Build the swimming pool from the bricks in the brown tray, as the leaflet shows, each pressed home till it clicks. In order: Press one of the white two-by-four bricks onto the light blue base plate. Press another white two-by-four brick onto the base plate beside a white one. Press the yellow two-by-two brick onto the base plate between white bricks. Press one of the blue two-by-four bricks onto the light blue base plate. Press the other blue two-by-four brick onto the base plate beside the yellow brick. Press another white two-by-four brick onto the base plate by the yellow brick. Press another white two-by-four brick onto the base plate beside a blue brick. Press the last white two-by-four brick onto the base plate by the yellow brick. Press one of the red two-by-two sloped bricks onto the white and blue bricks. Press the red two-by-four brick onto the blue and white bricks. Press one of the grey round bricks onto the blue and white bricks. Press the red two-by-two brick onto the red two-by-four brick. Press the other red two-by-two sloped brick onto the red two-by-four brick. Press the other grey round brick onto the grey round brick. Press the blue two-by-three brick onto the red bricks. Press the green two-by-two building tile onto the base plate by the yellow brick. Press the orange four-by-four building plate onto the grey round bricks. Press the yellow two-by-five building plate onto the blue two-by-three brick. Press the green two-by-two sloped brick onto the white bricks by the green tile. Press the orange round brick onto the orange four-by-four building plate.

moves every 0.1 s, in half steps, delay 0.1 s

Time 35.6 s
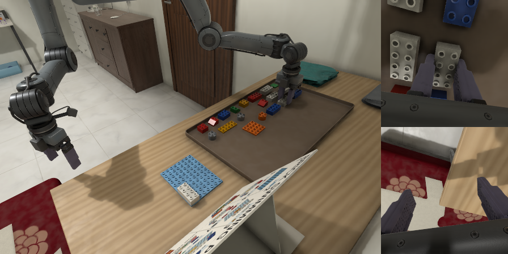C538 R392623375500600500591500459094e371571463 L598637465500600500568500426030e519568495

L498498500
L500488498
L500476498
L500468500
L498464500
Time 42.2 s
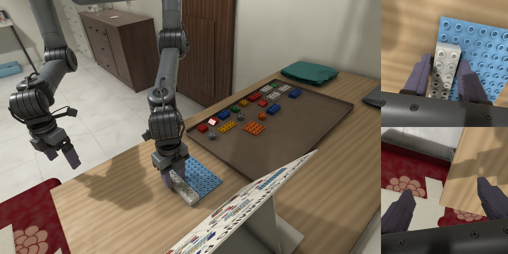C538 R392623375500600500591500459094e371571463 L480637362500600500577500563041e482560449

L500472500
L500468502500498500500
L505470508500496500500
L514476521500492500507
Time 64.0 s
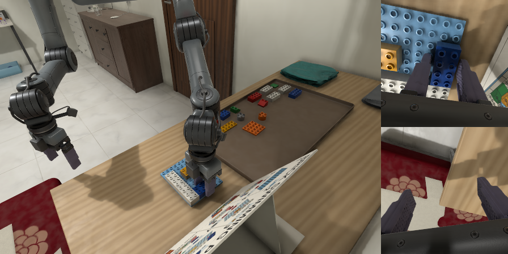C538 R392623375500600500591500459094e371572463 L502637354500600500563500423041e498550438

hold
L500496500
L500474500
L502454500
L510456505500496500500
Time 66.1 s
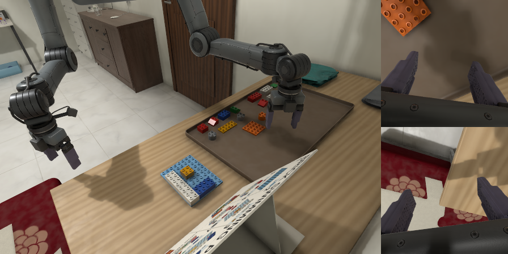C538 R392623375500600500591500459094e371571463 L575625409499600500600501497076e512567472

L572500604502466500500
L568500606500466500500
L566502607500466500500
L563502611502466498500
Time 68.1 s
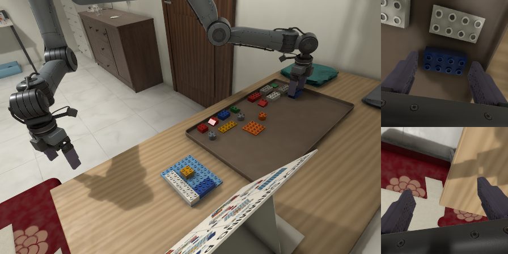C538 R392623375500600500591500459094e371571463 L616635480500600500575500566076e528564493

L500506500
hold
hold
hold
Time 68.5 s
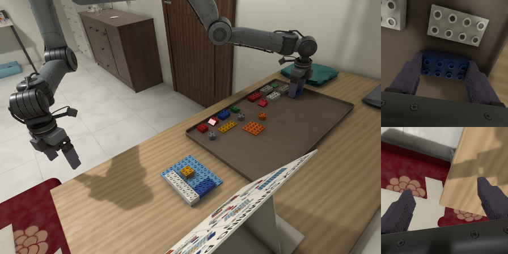C538 R392623375500600500591500459094e371571463 L616637480500600500575500566063e528564493

L498500498
L495498488
L490496473500500500490
L476494442
L461492413
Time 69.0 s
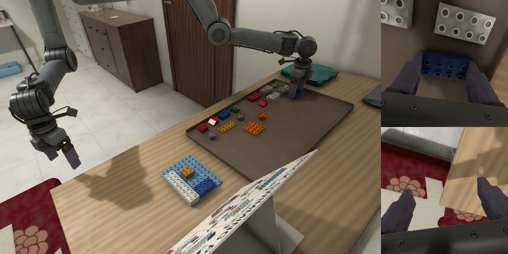C538 R392624376500600500591500459094e371571463 L614636477500600500575500566062e527564492

L446492391500502500500
L439490385
L435490387
L432488390
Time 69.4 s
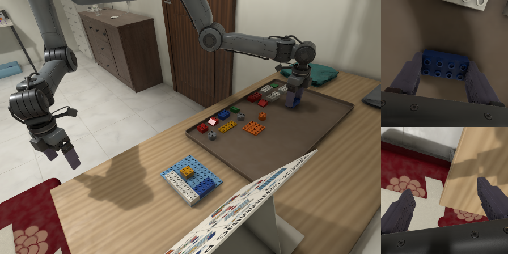C538 R392623375500600500591500459094e371571463 L603634455500600501575499566062e519568486

L430486396
L428486400
L423488404498502500500
L421486408
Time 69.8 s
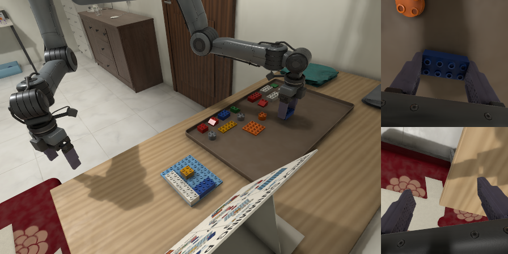C538 R392623375500600500591500459094e371571463 L587631432500600501575499566062e511569481

L415486413
L412486417
L410488421
L408488425500502502500
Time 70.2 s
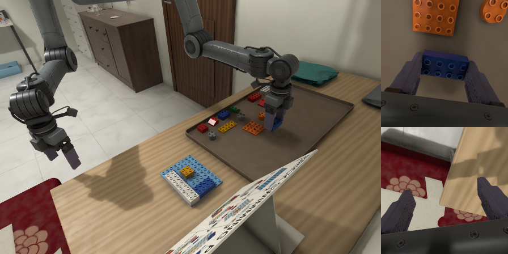C538 R392623375500600500591500459094e371571463 L568628412501600500576500565062e505570478

L403488428
L399488432
L397490438
L394492442
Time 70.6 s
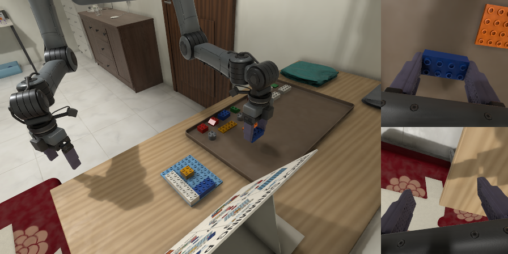C538 R392623375500600500591500459094e371571463 L545626396500600500576500565062e500571475

L390494445
L386496449500502500500
L383498453
L381498457
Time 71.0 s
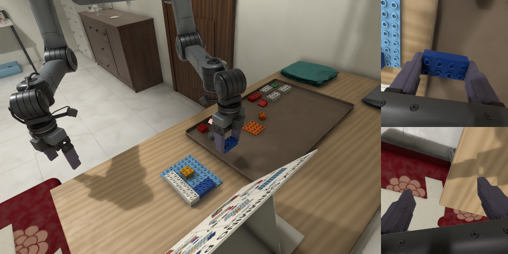C538 R392623375500600500591500459094e371571463 L520624384500600500577500564062e495570471

L379502462
L374506466
L380508471
L393510478500502502500
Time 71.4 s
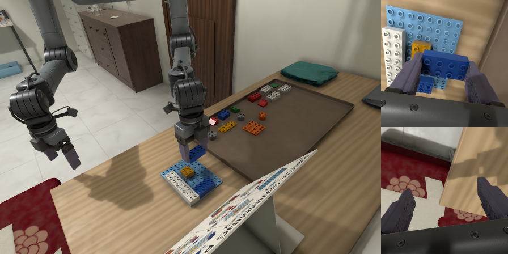C538 R392623375500600500591500459094e371571463 L493625376500600500577499564062e489569466

L429512486
L464516495
L488514499
L496510500
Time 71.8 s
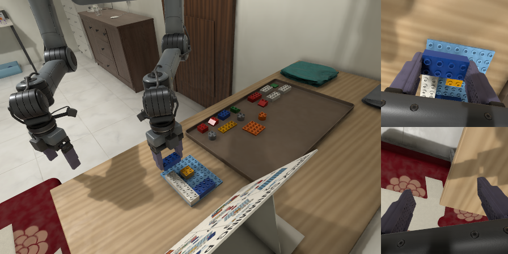C538 R392623375500600500591500459094e371571463 L476627373500600500577500564062e483567463

L500506500
hold
hold
hold
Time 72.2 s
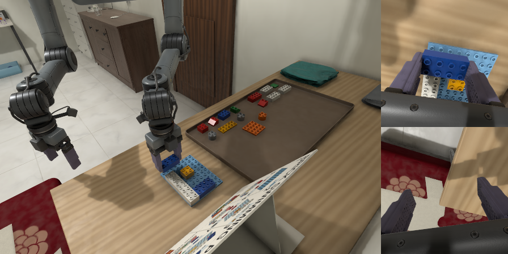C538 R392623375500600500591500459094e371571463 L476629373500600500577500564062e483567462

L500508500
L500520502
L500528502
L500530500
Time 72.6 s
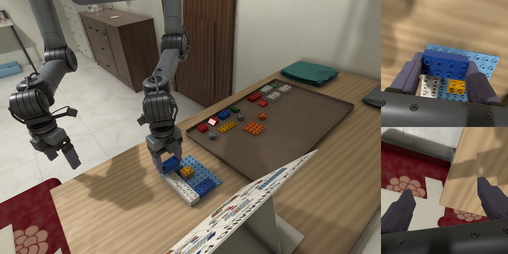C538 R392623375500600500591500459094e371571463 L476632373500600500577500563062e482567462

L500520498
L500508500
hold
L500502500
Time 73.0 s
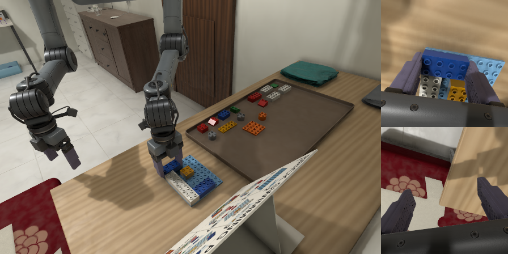C538 R392623375500600500591500459094e371571463 L476636373500600500577500563062e482567462

hold
L502502500
hold
L500506502
L500514506
L501520508
L501526510
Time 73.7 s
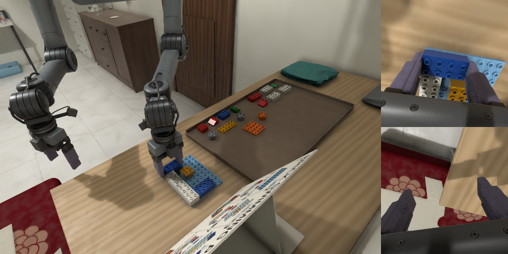C538 R392623375500600500591500459094e371571463 L476636373500600500577500563062e482567462

L501530512
hold
hold
hold
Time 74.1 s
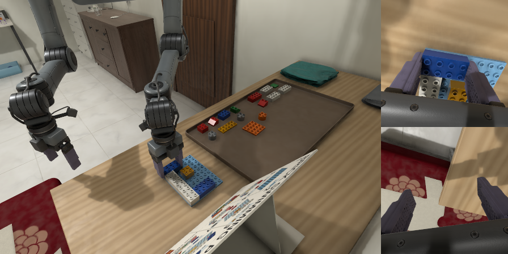C538 R392623375500600500591500459094e371571463 L476636373500600500577500563062e481567462

L502514506
L500502500500500500511
L500500500
hold
hold
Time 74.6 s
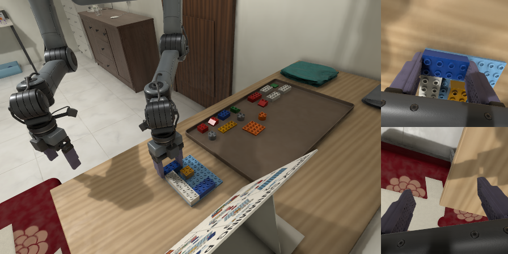C538 R392624376500600500591500459094e371572463 L476636373500600500577500564062e482567462

hold
hold
L500496498
L500474500
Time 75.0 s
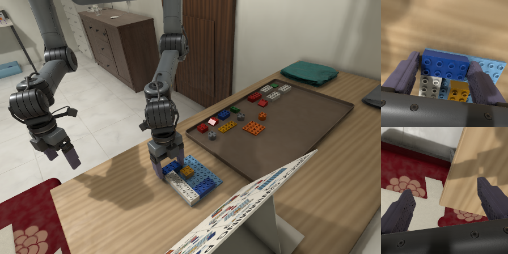C538 R392623375500600500591500459094e371571463 L476636373500600500577500563073e482567462

L502454500
L512456503500498500500
L528466506500494500471
L561476517500486500500
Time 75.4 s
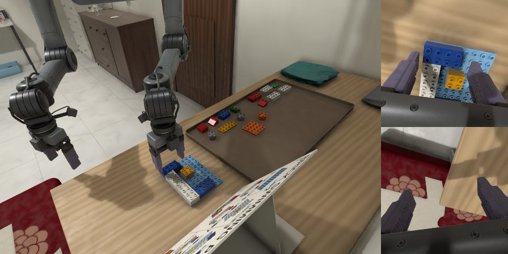C538 R392623375500600500591500459094e371571463 L478628374500600500576501564073e483568463

L594484527500478500500
L615492537502472500500
L621498544502470500500
L621500548500470498500
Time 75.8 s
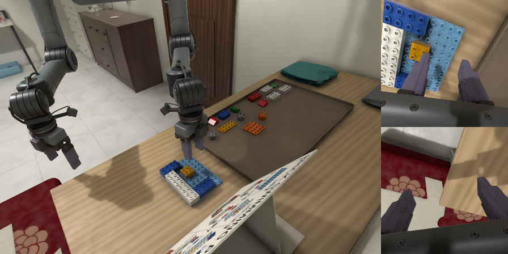C538 R392623375500600500591500459094e371571463 L499625380499600500564500577044e489570468

L618500551500470498500
L614500555500468500500
L610500559500468500500
L607502563500470498500
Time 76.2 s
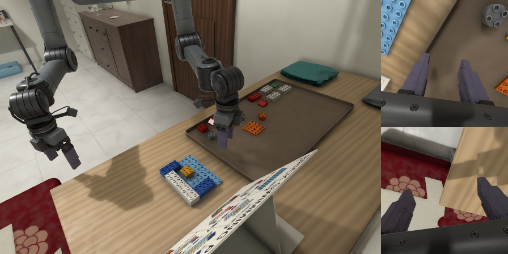C538 R392623375500600500591500459094e371571463 L526625391499600500543501590044e495571475

L603502566502470498500
L599500570502470500500
L597500574500470500500
L592500577500470498500
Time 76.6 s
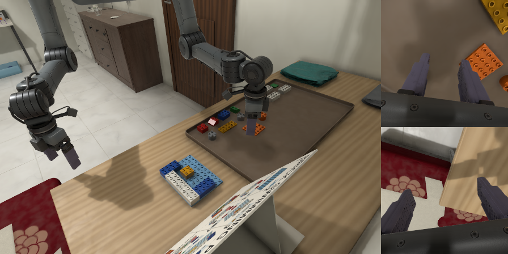C538 R392623375500600500591500459094e371571463 L549625406499600500521500598044e500572480

L588500581500470498500
L583500587500468500500
L581500591500468500500
L579500594502470500500
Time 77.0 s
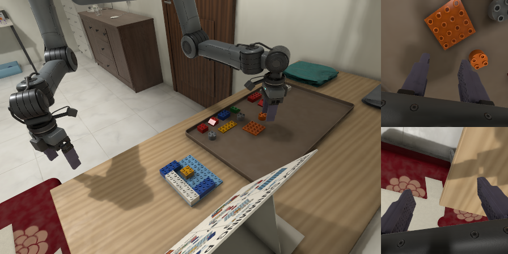C538 R392623375500600500591500459094e371571463 L569625425499600499497501600044e503572484

L575500596502470498500
L570502600500470498500
L566502605500470500500
L564502609502468500500
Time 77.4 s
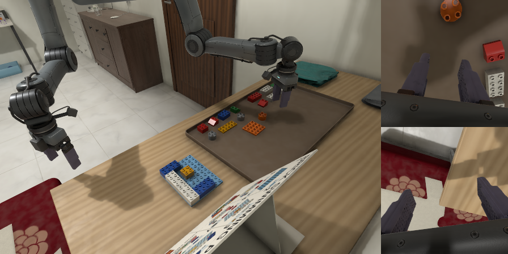C538 R392623375500600500591500459094e371571463 L586625447500600499473500596044e506572488

L561504611502468500500
L557506617500470500500
L551508618500470498500
L545510614502472498500
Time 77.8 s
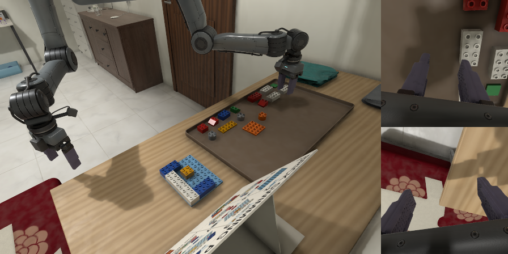C538 R392623375500600500591500459094e371571463 L599626472499600499451500587044e512570490

L538512601502476500500
L525516568500484500500
L511520535500492500500
L503514512
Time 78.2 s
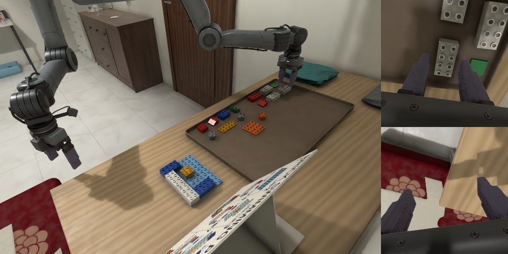C538 R392624376500600500591500459094e371571463 L607629491499600499438500578044e518568493

L500504502502498498500
hold
L500500500500500500500
hold
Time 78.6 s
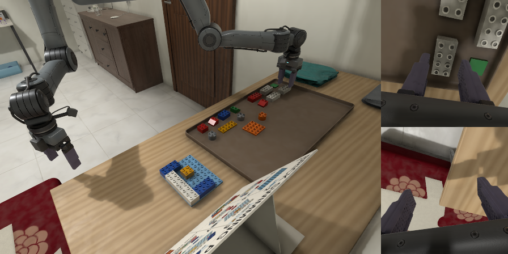C538 R392623375500600500591500459094e371571463 L607630492500600500437500578044e518568493

L500502498
L500510498
L500520498
L500528498
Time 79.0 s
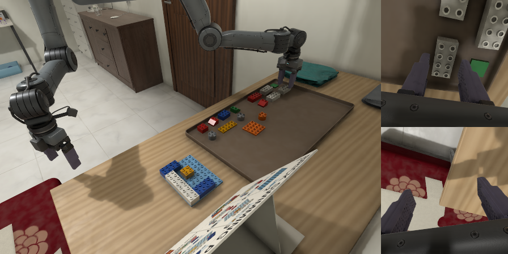C538 R392623375500600500591500459094e371571463 L607632491500600500437500578044e519568492

L500532500500502500478
L500520500
L500506500
hold
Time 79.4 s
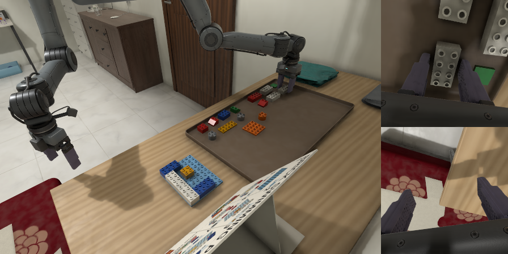C538 R392623375500600500591500459094e371571463 L607637491500600500438500578040e519568491

hold
hold
L500496500
L500480500
